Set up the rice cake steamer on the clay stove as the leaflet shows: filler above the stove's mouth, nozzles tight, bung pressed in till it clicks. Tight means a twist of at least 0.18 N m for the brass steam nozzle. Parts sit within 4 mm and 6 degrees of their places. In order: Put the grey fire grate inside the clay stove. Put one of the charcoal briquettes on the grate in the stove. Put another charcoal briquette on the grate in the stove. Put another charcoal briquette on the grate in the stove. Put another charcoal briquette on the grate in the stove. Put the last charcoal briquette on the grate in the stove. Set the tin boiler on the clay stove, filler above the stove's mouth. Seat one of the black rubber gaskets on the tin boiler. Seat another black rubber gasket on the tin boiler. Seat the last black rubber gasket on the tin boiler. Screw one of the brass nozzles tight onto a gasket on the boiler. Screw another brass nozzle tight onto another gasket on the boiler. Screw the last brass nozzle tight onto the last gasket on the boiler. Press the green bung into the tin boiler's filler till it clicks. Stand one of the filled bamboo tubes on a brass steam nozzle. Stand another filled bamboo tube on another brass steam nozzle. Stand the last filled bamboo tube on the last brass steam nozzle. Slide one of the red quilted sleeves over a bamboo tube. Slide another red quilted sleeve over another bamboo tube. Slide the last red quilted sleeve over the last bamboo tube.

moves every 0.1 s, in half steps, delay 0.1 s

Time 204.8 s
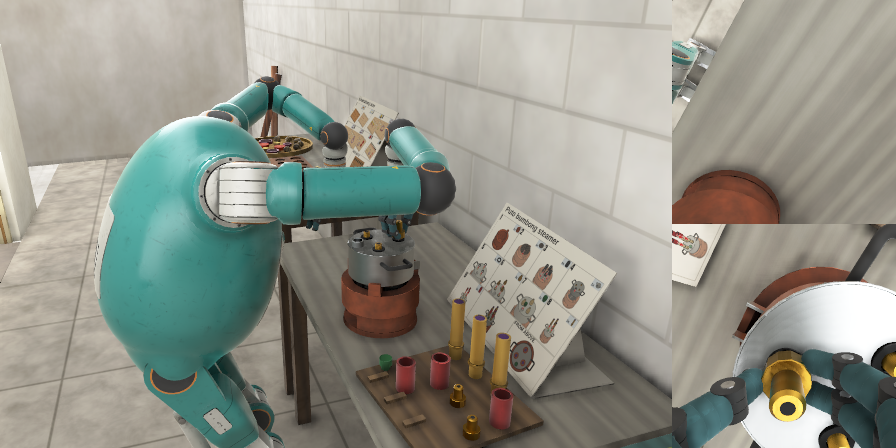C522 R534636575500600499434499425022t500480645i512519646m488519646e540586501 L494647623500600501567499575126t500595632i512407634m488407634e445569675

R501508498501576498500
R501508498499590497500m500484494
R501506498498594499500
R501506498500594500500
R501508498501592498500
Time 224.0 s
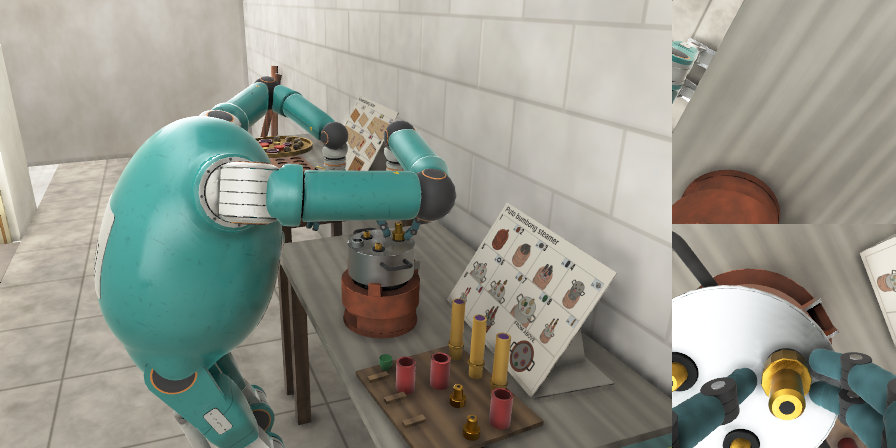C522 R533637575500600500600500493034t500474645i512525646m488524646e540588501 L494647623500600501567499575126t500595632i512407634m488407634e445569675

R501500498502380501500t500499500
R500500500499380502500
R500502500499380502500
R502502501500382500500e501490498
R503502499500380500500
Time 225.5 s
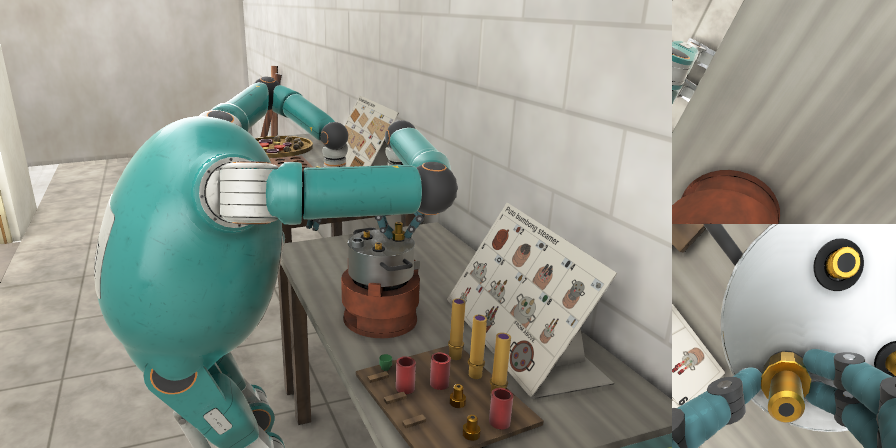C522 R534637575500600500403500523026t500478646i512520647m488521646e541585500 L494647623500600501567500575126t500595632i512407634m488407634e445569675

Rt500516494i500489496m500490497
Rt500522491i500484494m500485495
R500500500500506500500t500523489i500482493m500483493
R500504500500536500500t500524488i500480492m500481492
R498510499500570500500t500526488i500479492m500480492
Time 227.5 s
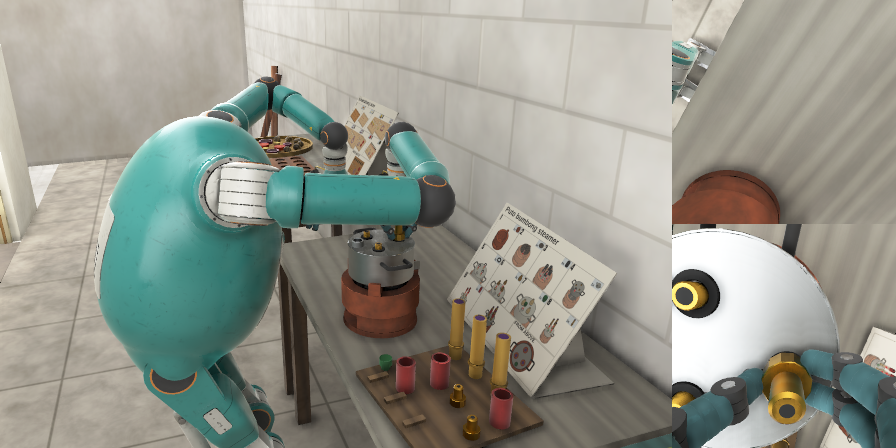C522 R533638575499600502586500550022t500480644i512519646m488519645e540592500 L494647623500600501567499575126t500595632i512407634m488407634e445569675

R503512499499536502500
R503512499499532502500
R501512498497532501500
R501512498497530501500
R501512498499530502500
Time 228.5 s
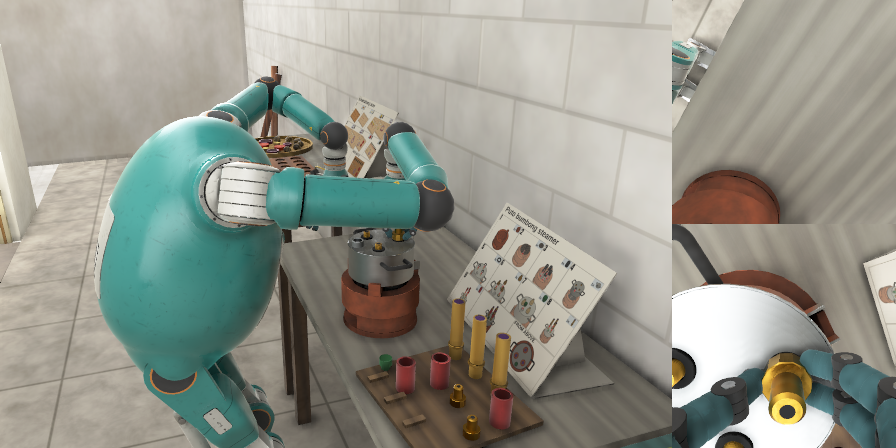C522 R533638575500600502599500487021t500480644i512518646m488519645e540594500 L494647623500600501567499575126t500595632i512407634m488407634e445569675

R501512498499514502500
R501512498499512502500
R501512498500510500500
R501512498498512499500
R501512498497512501500
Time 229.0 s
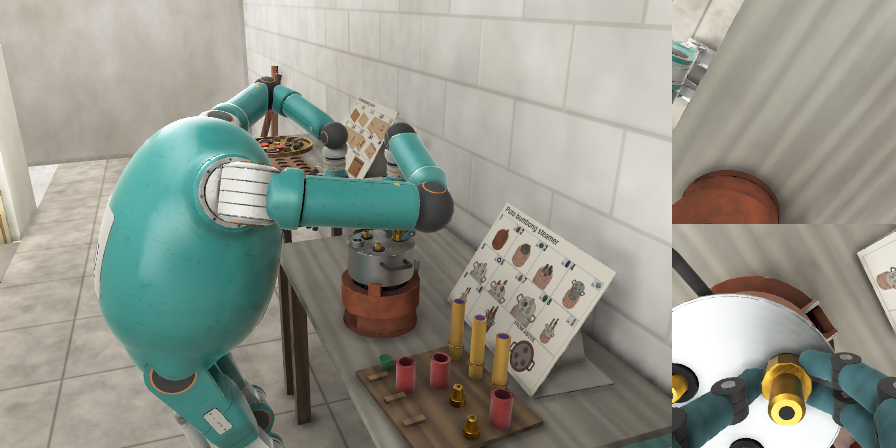C522 R533638575500600503597500475021t500480644i512518646m488519645e540595500 L494647623500600501567499575126t500595632i512407634m488407634e445569675

R502512496499512502500
R502512496499512502500
R502500501500498500500
hold
R500502500
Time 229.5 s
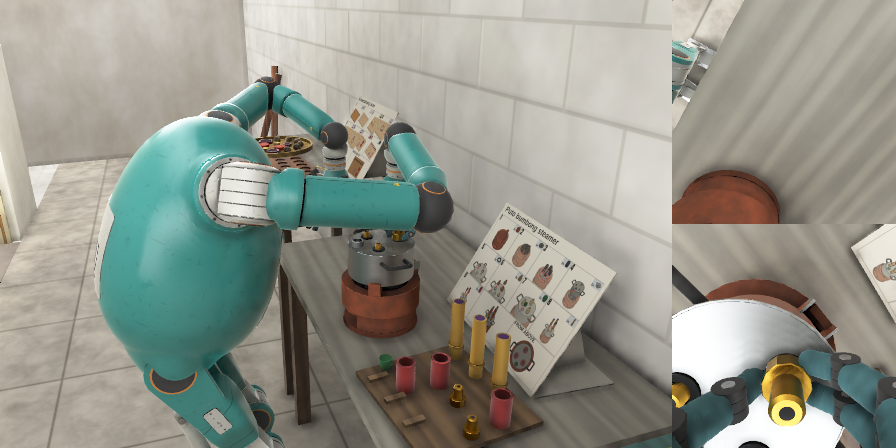C522 R533638575501600502595500469021t500480645i512517645m488519646e540595501 L494647623500600501567500575126t500595632i512407634m488407634e445569675

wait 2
Rt500520492i500486495m500485495
Rt500507498i500495499m500495499
Rt500499500i500501500m500501500
Rt500498500i500502500m500502500
Rt500497500i500503500m500503500
Ri500503500m500503500
Rt500498500
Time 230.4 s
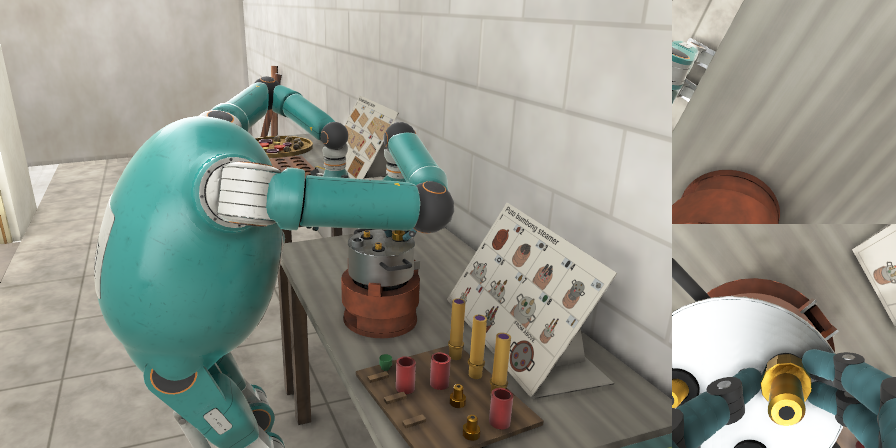C522 R533638575501600502596500470027t500477645i512520646m488522646e540595500 L494647623500600501567499575126t500595632i512407634m488407634e445569675

Ri500503500m500501500
R500496500t500498500i500503500m500501500
R500478500e504474502
R500454500e507444499
R502430496500496500500e506420496
R504420484500490500500e505424489
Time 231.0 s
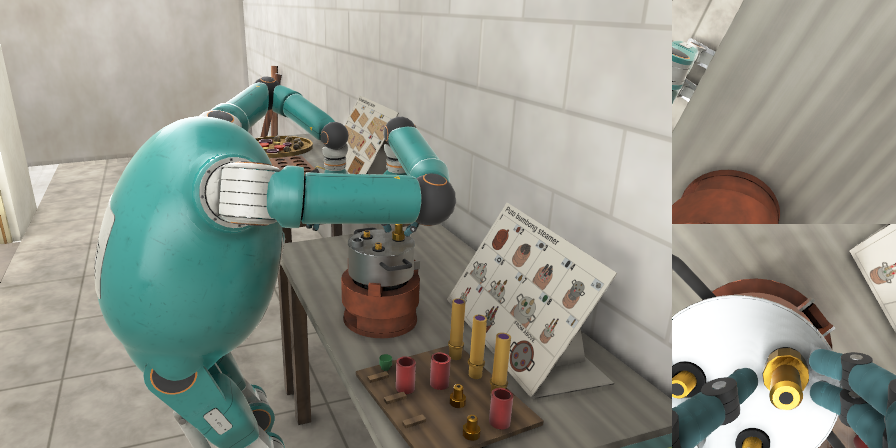C522 R533633575501600503595500470033t500474645i512524646m488524646e540589500 L494647623500600501567499575126t500595632i512407634m488407634e445569675

R511434455500478500500e505440457
R516464422499464502500e506460424
R521500405499456502500e503486406
R522532403497456501500
R519548404497456501500
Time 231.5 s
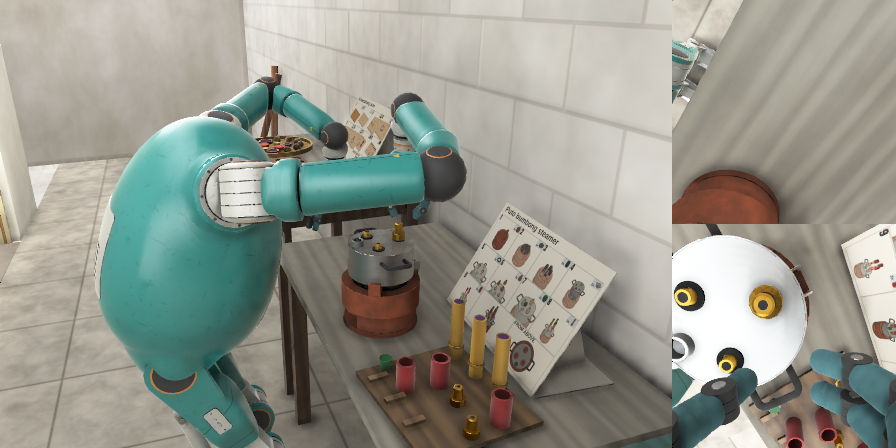C522 R536620561500600503600500494034t500474645i512525646m488525646e542576486 L494647623500600501567500575126t500595632i512407634m488407634e445569675

R518550406500454500500
R520550406500454500500
R520550406498456499500
R520552406497456501500
R520552406497454501500
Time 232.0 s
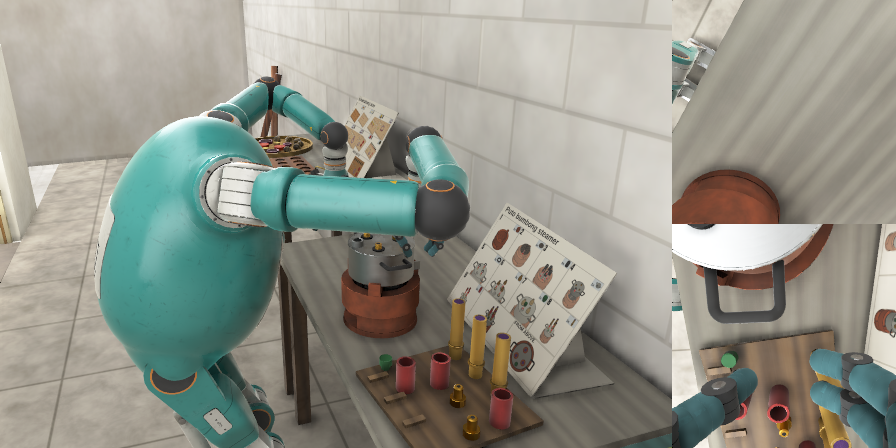C522 R542633535499600502594500535034t500474645i512525646m488525646e537582459 L494647623500600501567499575126t500595632i512407634m488407634e445569675

R518552406500454500500
R518550406500454500500
R518550406498454499500
R520550406498456499500
R519552408500456500500
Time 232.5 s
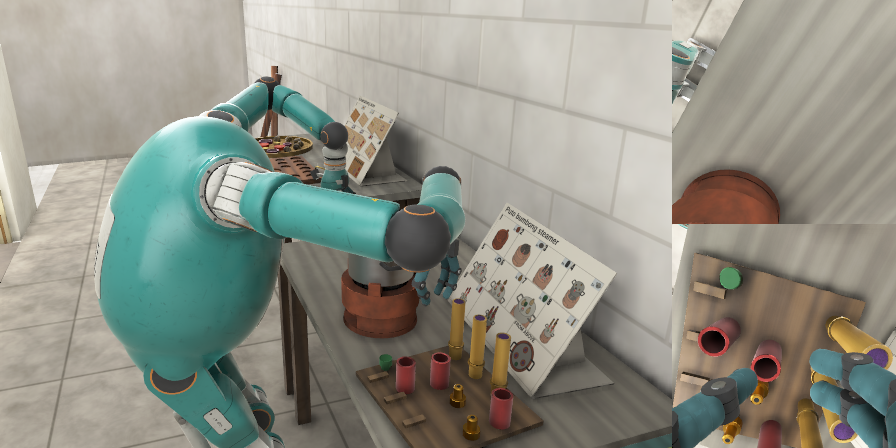C522 R547647510499600501571500571034t500474645i512525646m488525646e526584437 L494647623500600501567500575126t500595632i512407634m488407634e445569675

R520552406500454500500
R518550406498454499500
R518550406498454499500
R520552406500454500500
R519550408500456500500
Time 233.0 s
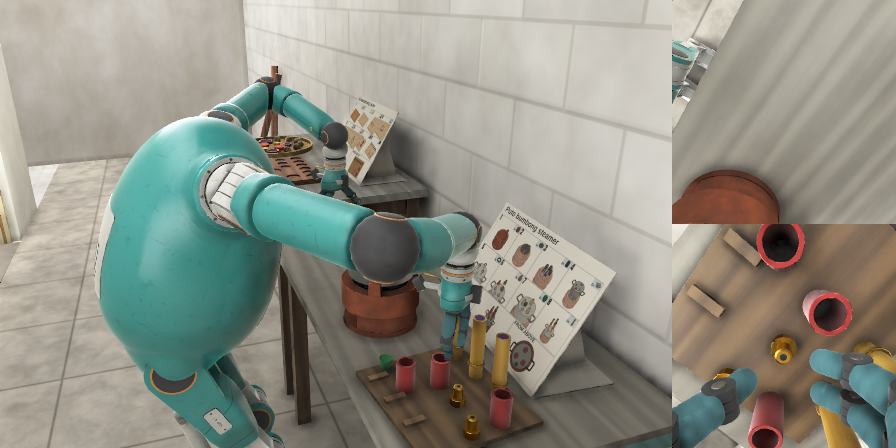C522 R553661484499600500536500593034t500474645i512525646m488525646e513581424 L494647623500600501567500575126t500595632i512407634m488407634e445569675

R516546418500458500500
R515544430500464500500
R511542448500472500500
R507534468500478500500
R504520486
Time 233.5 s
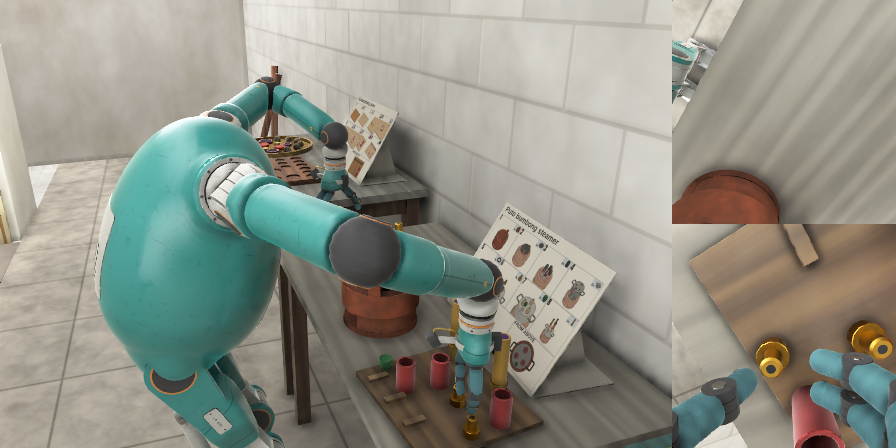C522 R557674464499600500502500600034t500474645i512525646m488525646e508580420 L494647623500600501567500575126t500595632i512407634m488407634e445569675

hold
R500502500498500499500
hold
hold
R503514499501500498500
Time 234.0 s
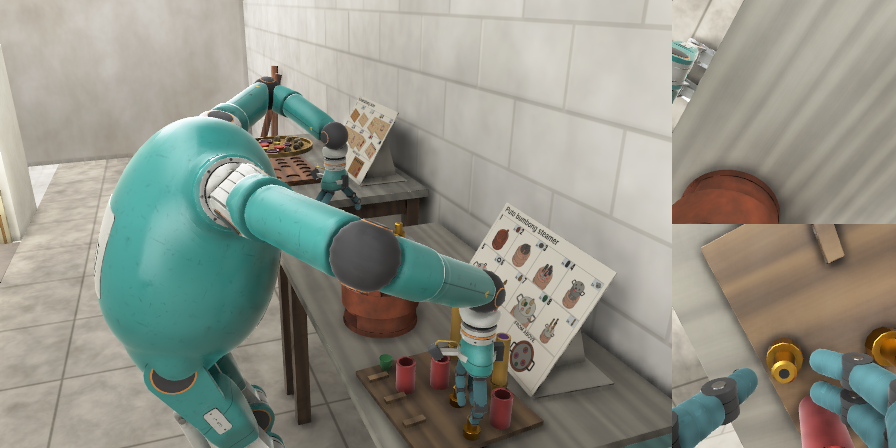C522 R557677462499600499496501600034t500474645i512525646m488525646e508582420 L494647623500600501567500575126t500595632i512407634m488407634e445569675

R505530498
R505540498
R503540499
R500534500501498498500
R499526502
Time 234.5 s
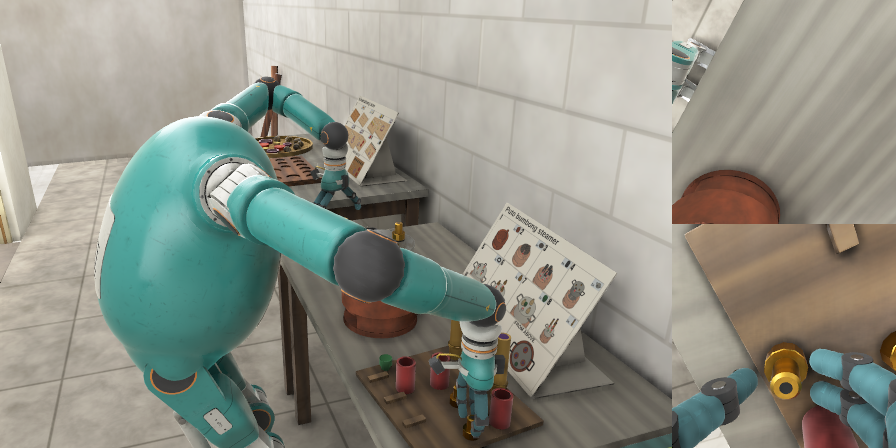C522 R558684461500600500496500600034t500474645i512525646m488525646e509586421 L494647623500600501567500575126t500595632i512407634m488407634e445569675

R500514500500500500500
hold
hold
Rt500504500i500497500m500497500
Ri500496500
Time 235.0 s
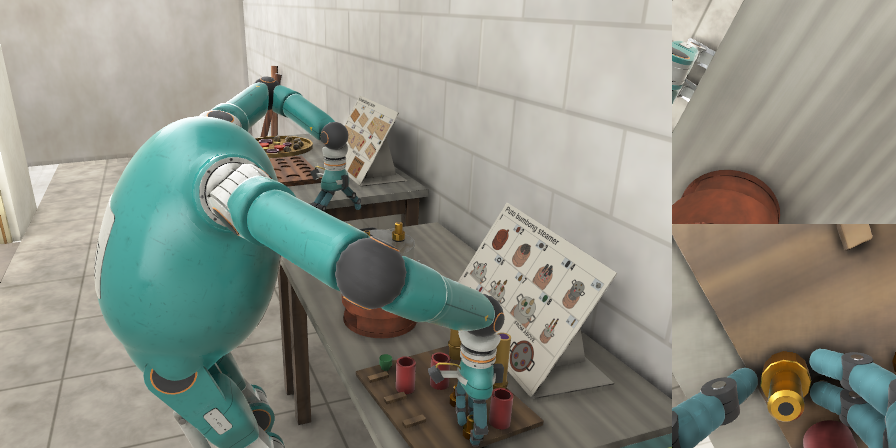C522 R558688462500600500496500600034t500474645i512525646m488525646e510588421 L494647623500600501567500575126t500595632i512407634m488407634e445569675

Rt500504500m500496500
Rt500502500i500496500m500496500
Rt500499500i500496500
Rt500501500i500501500m500501500
Rt500508498i500496499m500496499
Rt500516494i500491497m500491497
Rt500520492i500486495m500486495
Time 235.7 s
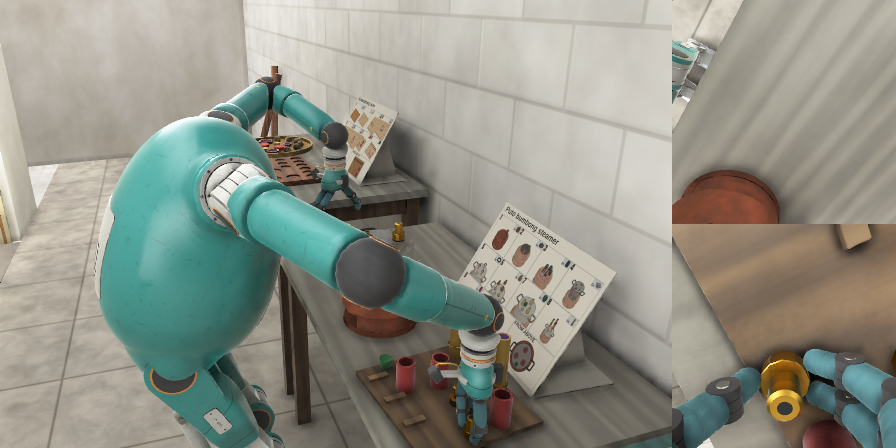C522 R558688462500600500496500600027t500478645i512521646m488521646e510588421 L494647623500600501567500575126t500595632i512407634m488407634e445569675

Rt500517493i500486495m500485495
Rt500517494i500485495
Rm500485495
hold
R500496500t500517493
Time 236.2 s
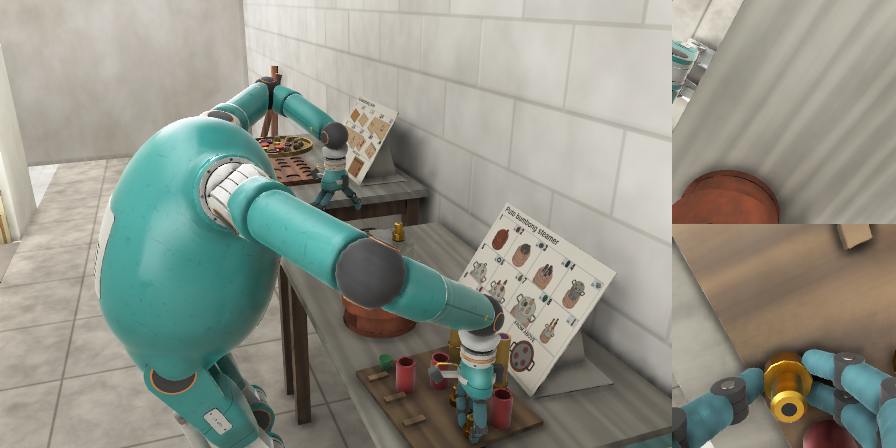C522 R558688462500600500496500600023t500480645i512520646m488520646e510588421 L494647623500600501567500575126t500595632i512407634m488407634e445569675

R499478502
R497456507500496500500
R492438523500482500500
R485432541500468500500e498462499
R479436560500458500500
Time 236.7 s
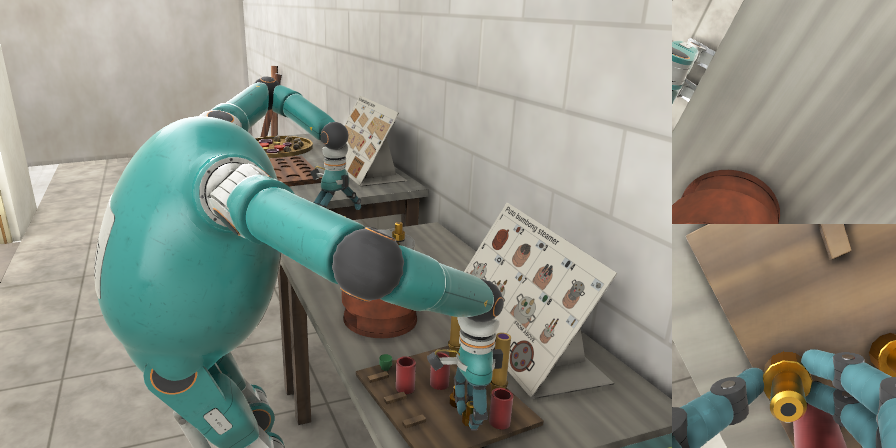C522 R557679464500600500490500600023t500480645i512519646m488520646e508584420 L494647623500600501567499575126t500595632i512407634m488407634e445569675

R474446571501454503500
R471452579501450503500
R471456579500450500500
R472458581500450500500
R471458583501450503500
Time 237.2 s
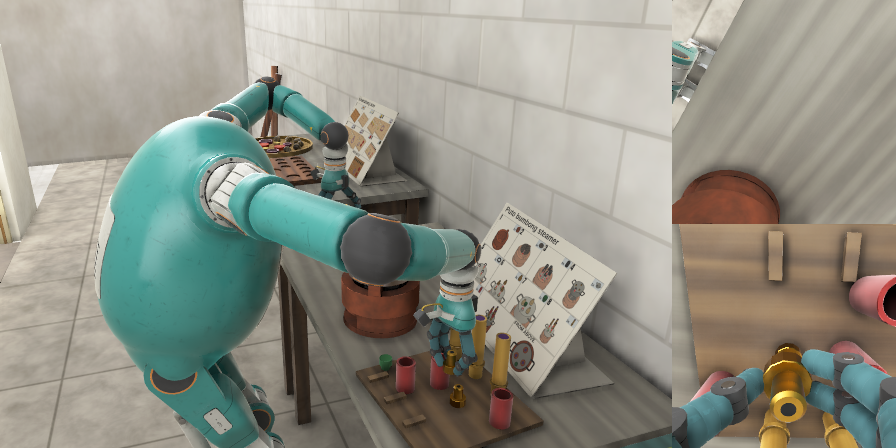C522 R550665483500600500449500586023t500480645i512519646m488520646e512581423 L494647623500600501567500575126t500595632i512407634m488407634e445569675

R469458583501450503500
R470458581502450501500
R470458581500450500500e543508547
R472458581499450502500e547506557
R472460581499452502500
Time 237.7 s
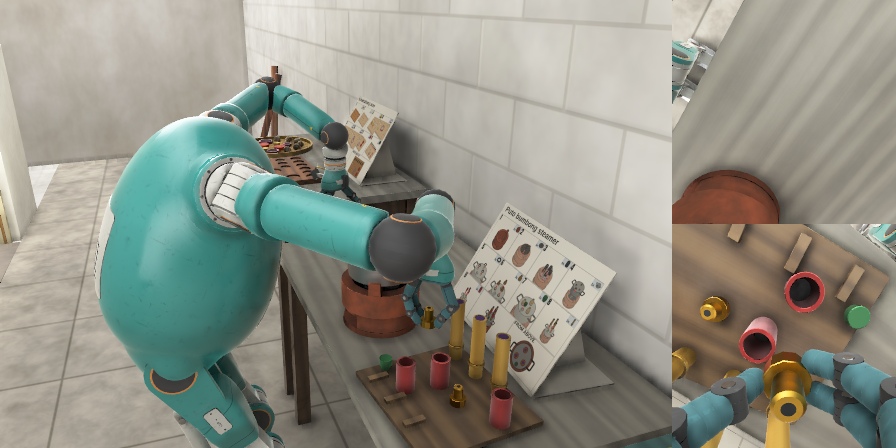C522 R542653505499600501416499554023t500480645i512519646m488520646e522584433 L494647623500600501567499575126t500595632i512407634m488407634e445569675

R471458583502452501500
R469458583502450501500
R472458581501450503500
R472458581499450502500
R471458583500450500500
